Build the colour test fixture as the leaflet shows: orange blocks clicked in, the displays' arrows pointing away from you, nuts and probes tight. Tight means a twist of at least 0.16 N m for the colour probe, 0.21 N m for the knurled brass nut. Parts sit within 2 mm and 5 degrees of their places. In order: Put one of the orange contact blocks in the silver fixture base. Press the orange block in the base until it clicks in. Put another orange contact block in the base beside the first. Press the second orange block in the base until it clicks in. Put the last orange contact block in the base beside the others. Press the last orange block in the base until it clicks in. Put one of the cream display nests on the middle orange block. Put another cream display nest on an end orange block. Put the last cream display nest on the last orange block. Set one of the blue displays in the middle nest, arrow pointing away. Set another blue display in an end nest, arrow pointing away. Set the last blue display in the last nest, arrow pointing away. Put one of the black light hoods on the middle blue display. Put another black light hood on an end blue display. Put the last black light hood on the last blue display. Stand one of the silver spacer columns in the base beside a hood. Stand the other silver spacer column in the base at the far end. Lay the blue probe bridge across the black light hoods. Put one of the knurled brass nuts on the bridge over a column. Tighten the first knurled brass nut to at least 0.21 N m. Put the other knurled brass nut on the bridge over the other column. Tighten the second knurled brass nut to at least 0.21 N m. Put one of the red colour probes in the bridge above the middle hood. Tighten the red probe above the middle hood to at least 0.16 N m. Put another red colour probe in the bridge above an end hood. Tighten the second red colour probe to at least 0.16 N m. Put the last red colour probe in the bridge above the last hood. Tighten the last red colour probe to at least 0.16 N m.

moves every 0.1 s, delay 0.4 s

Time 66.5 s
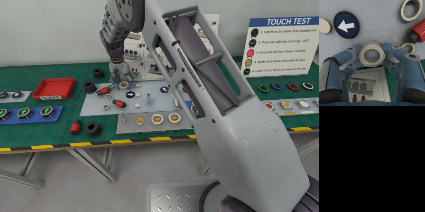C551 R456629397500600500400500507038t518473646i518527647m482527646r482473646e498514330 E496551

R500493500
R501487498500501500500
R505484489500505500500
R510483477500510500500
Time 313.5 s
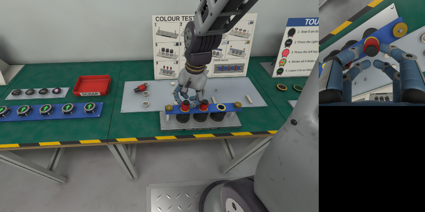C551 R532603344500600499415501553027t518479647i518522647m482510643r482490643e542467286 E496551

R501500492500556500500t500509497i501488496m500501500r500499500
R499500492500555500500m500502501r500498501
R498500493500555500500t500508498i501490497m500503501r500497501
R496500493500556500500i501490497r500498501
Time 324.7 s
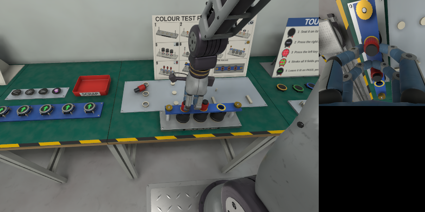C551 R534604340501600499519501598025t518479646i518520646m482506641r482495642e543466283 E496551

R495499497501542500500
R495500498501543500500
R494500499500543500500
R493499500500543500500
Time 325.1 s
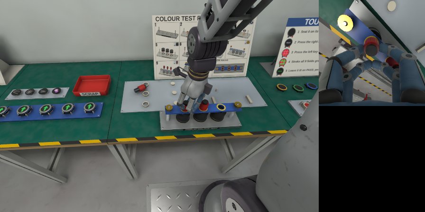C551 R532604337501600499574500568025t518479646i518520646m482506641r482495642e542466281 E496551

R493500503501541500500
R496500503501526500500
hold
R500500501500502500500t502520492i499474489
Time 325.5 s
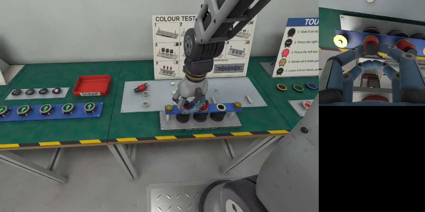C551 R529604336501600499600499504025t517479647i518520646m482506641r482495642e541465280 E496551

Ri499474489
Rt501516494i499480492m500492496r500507496
R500499500t501505498i500493498m500497499r500503499
Rt500499500i500500501m500501500r500499500
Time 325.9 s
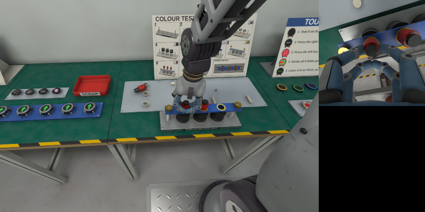C551 R528604336500600500598499482026t516479647i518521646m482506641r482495642e541466281 E496551

R500498500i500501500
Rt500499500m500501500r500499500
R500498500500501500500i500500499m500501500
R500498500t500498499i500502499m500503500r500497500
R501494500t501494500i500506500m500510502r500490502
R500490500t501499500i500502500m500509503
R498480502500497500500t501497500i500503500m500512503r500487503
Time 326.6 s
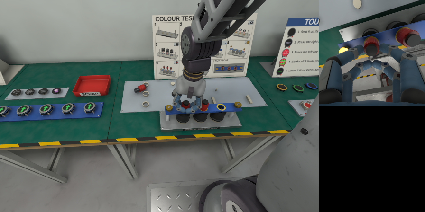C551 R528603337500600500598499481031t516477647i518523647m482508642r482493642e541465280 E496551

R495473505499493500500t501499500m500510503r500489503
R489478512497484501500t501499500i500501500m500509502r500491502
R482488521495475501500t501501500r500494501
R476495529493466501500
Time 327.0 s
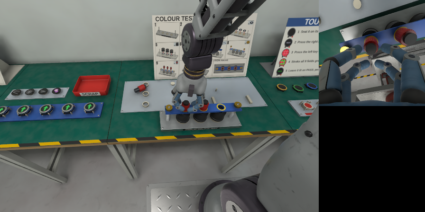C551 R528601337500600500598500480038t517473647i518526646m482515644r482486643e542465278 E496551

R471498534492459500500
R468500537492456499500m500501500
R467500537492455498500
R466500537492454497500
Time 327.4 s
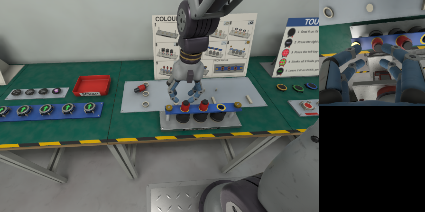C551 R522591344500600495599500510039t518473647i518527646m482526646r482474646e540466281 E496551

R466501537492454496500
R467501537494455495500
R467502536495455494500
R467508535496455493500
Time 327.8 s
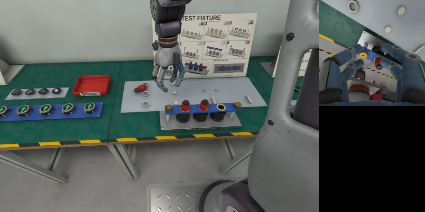C551 R509591359510598485572504570038t519473647i518527646m482527646r482474646e528475299 E496551

R468517533498457492500
R472530529499462493500
R477540525500468494500
R482544520501475496500
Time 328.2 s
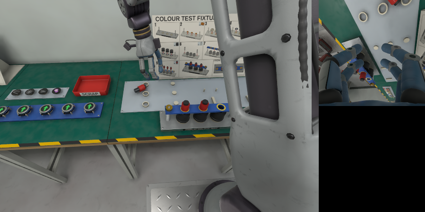C551 R497591374525596486520509598038t519473647i518527646m482527646r482473646e518483309 E496551

R486540514501481497500
R492530509501487498500
R495519505501492499500
R497508502
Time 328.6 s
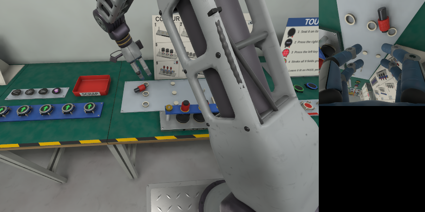C551 R484606389540592504460514591038t519473647i518527646m482527646r482473646e502499319 E496551

hold
hold
hold
R503505501
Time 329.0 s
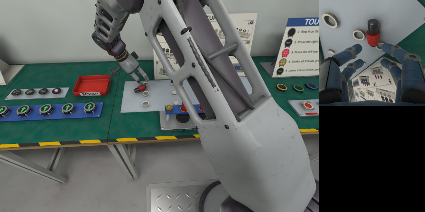C551 R481616392541590511446514583038t519473647i518527646m482527646r482473646e498504322 E496551

R506511503
R508517504
R509519504
R508516503
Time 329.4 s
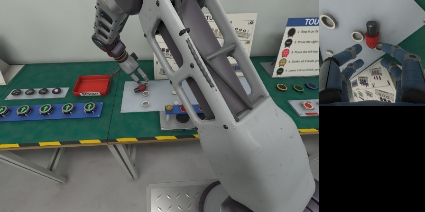C551 R481618393541590512445514583038t519473647i518527646m482527646r482473646e498505322 E496551

R505511501
R502505500
hold
hold
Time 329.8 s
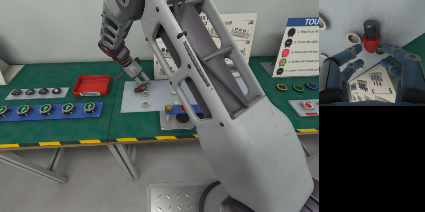C551 R484625394541590512445514583038t519473647i518527646m482527646r482473646e498507324 E496551

hold
Rt500502500i500499500m500499500r500501500
Rt500505500i500495500m500495500r500504500
hold
Rt500505500i500495500m500495500
Rt500504500i500495500m500496500r500504501
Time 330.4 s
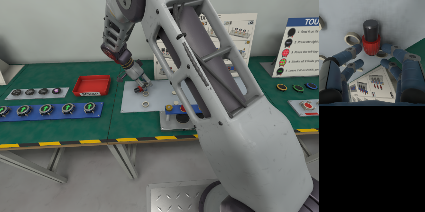C551 R485627394541590512445514583038t519473647i518527646m482527646r482473646e499508326 E496551

Rt499500500i500501500m500497500
Rt500502499i500498499r500501500
Rt500505498i500493498m500495498r500504498
hold
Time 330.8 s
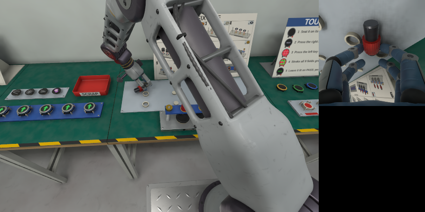C551 R485626394541590512445514583029t519478647i518523647m482521646r482477646e499508326 E496551

Rt500505499
hold
Rm500499500
hold
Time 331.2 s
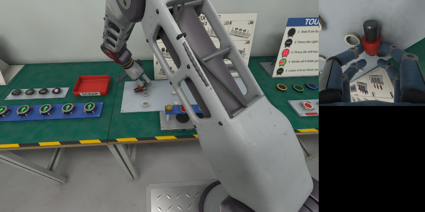C551 R485626394541590512445514583028t518479646i518523646m482518646r482481646e499508326 E496551

R500500500500500501500
R500498500499500503500t500504499i500495499m500501501r500499501
R500496500498500507500m500502501
R499494499496501513500t500503499i500496499
R499492498494501518500r500499500
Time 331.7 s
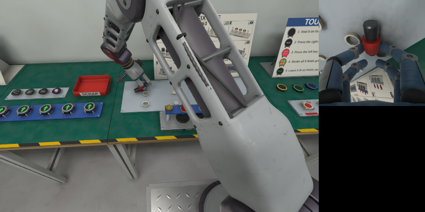C551 R485626394541590512445514583028t518479647i518522646m482515645r482482645e499508326 E496551

R500490497494501521500m500501500
R500489497494501520500
R500492498495501515500m500501500r500499500
R499496500497501510500
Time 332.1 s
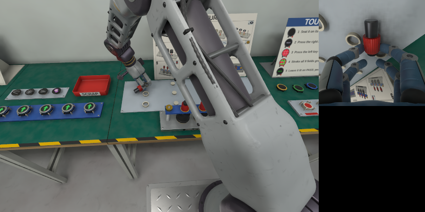C551 R485625394531595509444511582028t518479647i518523647m482516645r482481646e502505325 E496551

R499498500
R500499500499500502500t500501500
Rt500499501i500501501m500501501r500499501
Rt500500501i500499500m500500501r500501500
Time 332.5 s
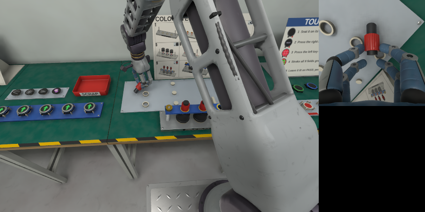C551 R484621392505600501444502583026t518480646i518522646m482517646r482481646e512499325 E496551

Rt500501500m500499500
Rt500499500i500499500m500501500r500501500
R500500500500500499500t500497500i500503501m500504500r500498501
R499499500501500496500t500493501i500507501m500508501r500494501
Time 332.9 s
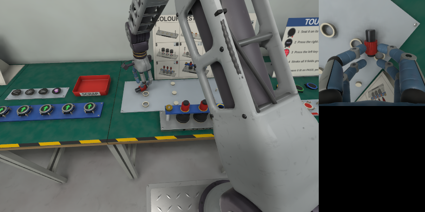C551 R483621392500600500444500583022t518482646i518519646m482518646r482480646e514498325 E496551

R498498500502499492500t500492500i500508500m500508500r500493500
R498496500504499486500i500506500m500506500
R497495500506499481500
R496495501507498479500
R496496501506498480500
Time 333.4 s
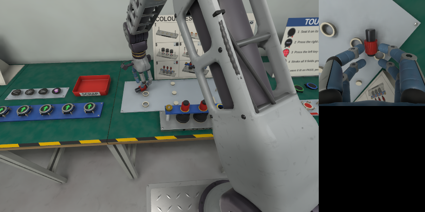C551 R483620393506600501444502583032t518476647i518524647m482524647r482476647e512499325 E496551

R497496501505499486500
R498498501503500492500
R500499500502500496500
R500500500
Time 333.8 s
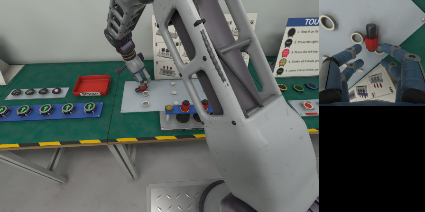C551 R483618393534594509444512582038t518473647i518527646m482527647r482473646e502502323 E496551

hold
hold
R502506500
R505512501499499500500
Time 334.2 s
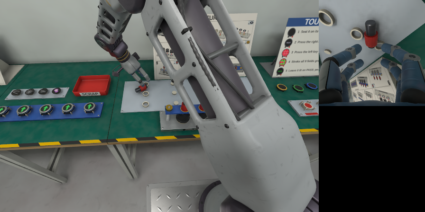C551 R482617393541590513445513582038t518473647i518527647m482527647r482473646e499504322 E496551

R508516502
R508518503
R507515502
R504510502
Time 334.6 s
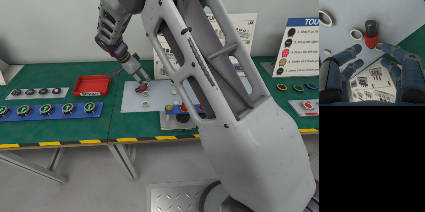C551 R483619393541590512444514582038t518473647i518527647m482527647r482473646e499504322 E496551

R502505501
hold
hold
hold
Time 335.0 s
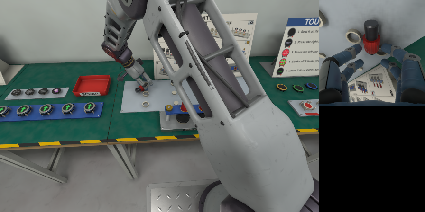C551 R486626394541591512444514582038t518473647i518527647m482527647r482473646e499507325 E496551

Rt500502500i500498500m500498500r500501500
Rt500505500i500495500m500495500r500504500
hold
Rt500505500i500495500m500495500r500504500
Rt500505500i500496500m500495500r500504500
Rt500501500i500499500m500499500r500501500
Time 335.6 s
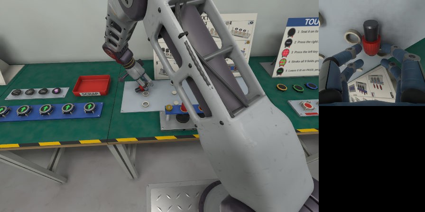C551 R486627394541591512444514582037t518474647i518526646m482526646r482474646e499508326 E496551

Rt500504499i500494498m500495499r500505499
hold
Rt500506498i500492498m500495498r500505499
hold
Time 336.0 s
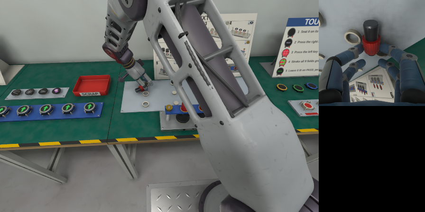C551 R486626394540591512444514582028t518478647i518522647m482520647r482479646e499508326 E496551

hold
R500498500499500503500t500504499i500494499
R500496499498501507500m500501501r500499500
R500494498496501513500i500495499
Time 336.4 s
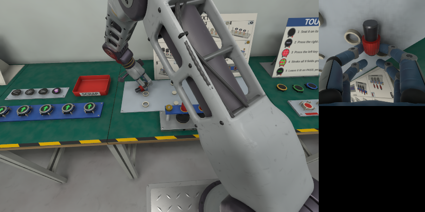C551 R486627394540591512444514582027t518478647i518521647m482516645r482483645e499508326 E496551

R499492497494501518500t500503499m500502501r500498500
R499489498493501520500
R499490498494501520500
R500493498495501515500
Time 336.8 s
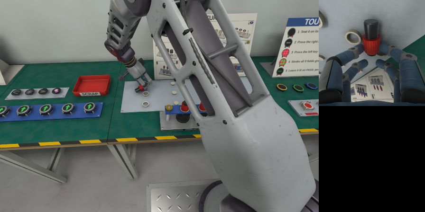C551 R486626394534594510444512582028t518478647i518522647m482516645r482483645e501506325 E496551

R500495499497501510500
R499498500
hold
hold
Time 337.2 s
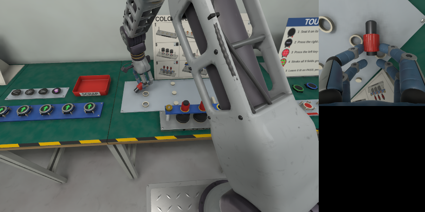C551 R485622393507600502443502582028t518478647i518522647m482517646r482482645e511500325 E496551

hold
Rt500506498i500491497m500496499r500504499
Rt500510497i500485495m500491497r500510497
Rt500513496i500481493m500487495r500513496
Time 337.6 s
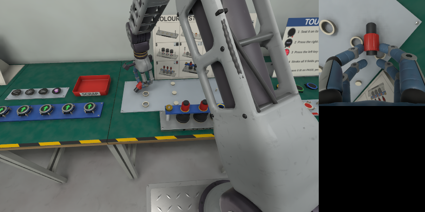C551 R484621393501600500443500582028t518478647i518522647m482517646r482482645e514498325 E496551

hold
R501496500t500513496r500506498
R501490499499501500500i500481493m500497499
R505479497498504499500
R511466494497508498500
R517456490495512497500
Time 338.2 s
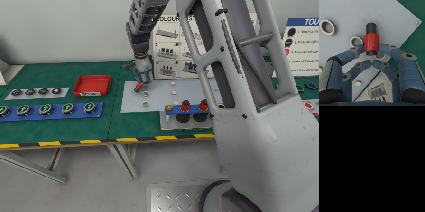C551 R484621393501600500443500582026t518479647i518521647m482507642r482493642e514498325 E496551

R522452487494515495500
R528455484492520493500
R536463479490526490500
R543477475488531488500
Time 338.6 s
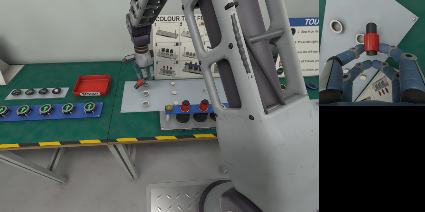C551 R487612391502600497449503586026t518479647i518521647m482506642r482493642e516494322 E496551

R548489473487534486500
R550498472487535484500
R551501471487534482500
R552502470487534481500
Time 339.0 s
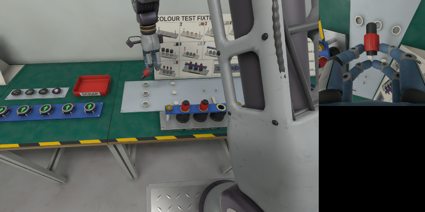C551 R499593384509598485477517596026t518479647i518521647m482506642r482493642e523486315 E496551

R551502471487533480500
R551502471487532479500
R552502471487531478500
R552502471487530477500
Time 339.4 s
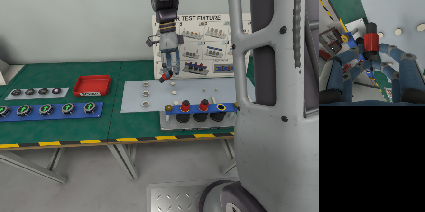C551 R520590370516590460532533589026t518479647i518521647m482506642r482493642e530485316 E496551

R550502471487528476500
R545502474487524478500
R538501478489520481500
R529502484492515486500
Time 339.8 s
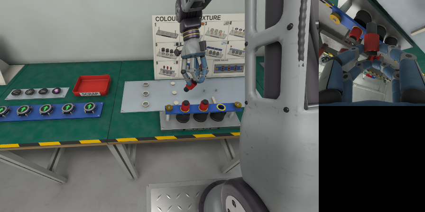C551 R542590357516575436578530555026t518479647i518521647m482506642r482493642e540486320 E496551

R519501489495509491500
R510500494497505495500
hold
hold
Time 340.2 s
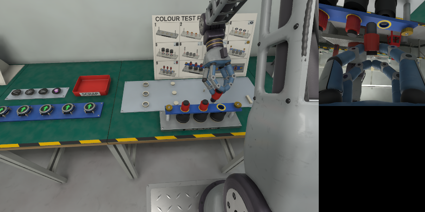C551 R563590344509556418599506515026t518479647i518521647m482506642r482493642e553491326 E496551

hold
R499504501
R499508502
R499510502501500501500
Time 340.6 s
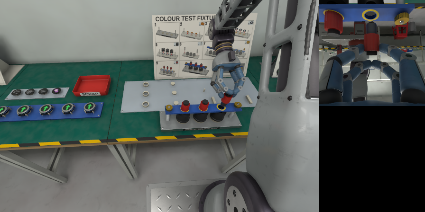C551 R567590341506553415600500508026t518479647i518521647m482506642r482493642e555491326 E496551

R500509501
R500507500
R500507500
R500509500
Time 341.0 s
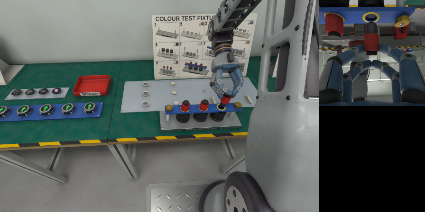C551 R566592342507552415600500508026t518479647i518521647m482506642r482493642e555492327 E496551

R500510500
R500510500
R500508500
R500505500
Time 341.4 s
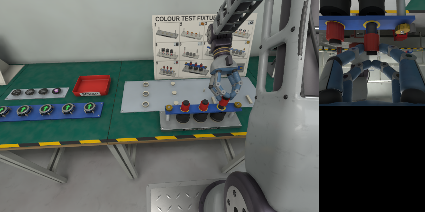C551 R566596342506553416600501508026t518479647i518521647m482506642r482493642e555495329 E496551

hold
hold
hold
Rt500506498i500490497m500499499r500501499
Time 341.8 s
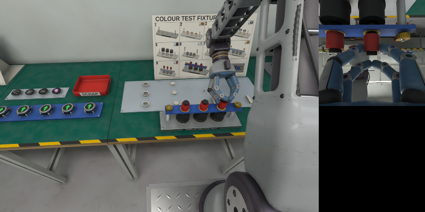C551 R566599342506553416600501508026t518479647i518521647m482506642r482493642e555496331 E496551

Rt500499500i500499500m500499500r500501500
Ri500501500m500501500r500499500
Rt500499500
Ri500500499m500501500r500499500
Rt500499500i500500499m500502500r500498500
Rt500495500i500504500m500506501r500494501
Rt500494500i500507500m500514503r500486503
Ri500506500m500515504r500485503
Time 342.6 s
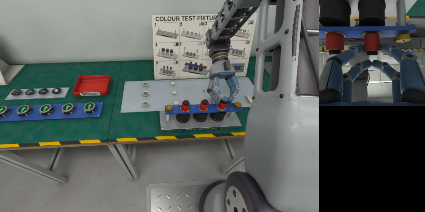C551 R566600342506553416600501508030t518478647i518524647m482507642r482492642e555496331 E496551

Rt500499500i500502500m500513503r500488503
Ri500498500m500508502r500493502
Rr500496501
R500500500501493500500m500503501
R500500499504482501500
